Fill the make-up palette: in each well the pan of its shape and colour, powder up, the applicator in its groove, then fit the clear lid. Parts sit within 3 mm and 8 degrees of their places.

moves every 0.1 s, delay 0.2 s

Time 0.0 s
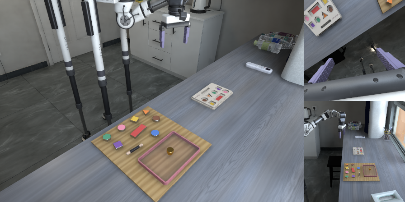C536 R526586475499600499410498456110e546544563

hold
B503497500
B511489500
B521479500
B528472500
B531469499
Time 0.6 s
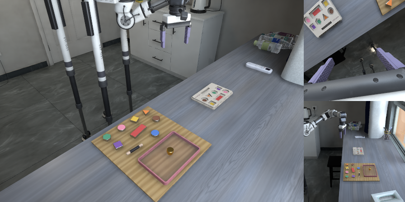C536 R528586470499600498410498456110e548544557

B529471499
B523477500
B514487500
hold
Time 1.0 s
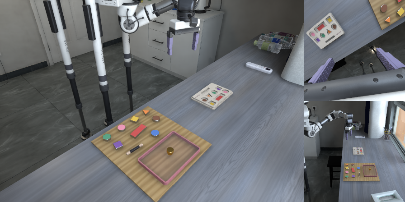C536 R534587452499600499410498456110e554544541

hold
hold
hold
hold
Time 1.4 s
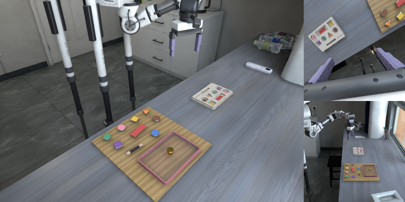C536 R534586452499600499410498456110e554544539

hold
R496503497498500499460
R491508492495500498460
R485513488493500496460e503508497
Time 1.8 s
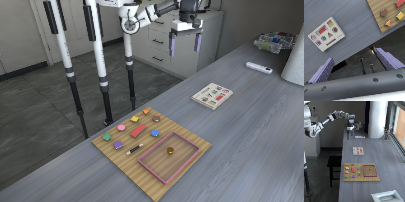C536 R533587451499600497410498456110e554544539

R480516485491500495460e506517491
R475520480488500494469e506518489
R471524476486500493500e502510487
R469526475487500493500e499504482
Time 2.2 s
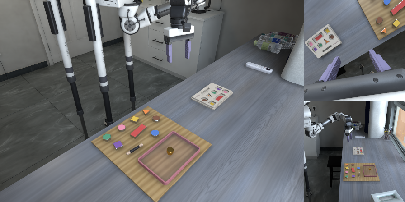C536 R525594444507599484410499457070e556550536

R468527476487500494500e498503480
R468528476487500494500e497504476
R469528477488500494500
R470528478490500495500
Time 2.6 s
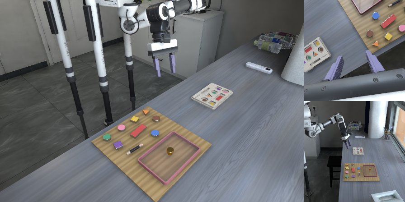C536 R513604435515593468410500456058e556551530

R473529480491500496500
R478528484493500497500
R484525488495500498500
R491520493497500499500
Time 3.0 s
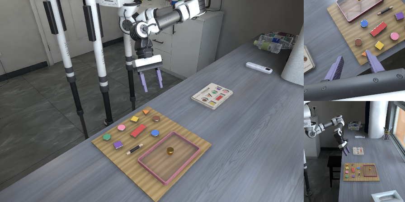C536 R500617426522587455410500456058e553553517

R496515497
R499508499
hold
hold
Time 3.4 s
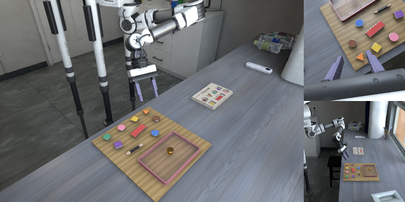C536 R497625423523585452410500456058e551557509

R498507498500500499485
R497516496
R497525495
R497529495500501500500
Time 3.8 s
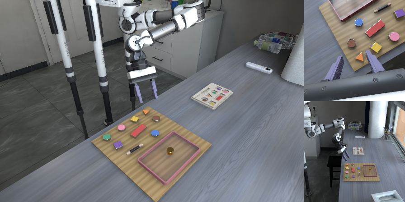C536 R496627423524584452410500456058e551558508

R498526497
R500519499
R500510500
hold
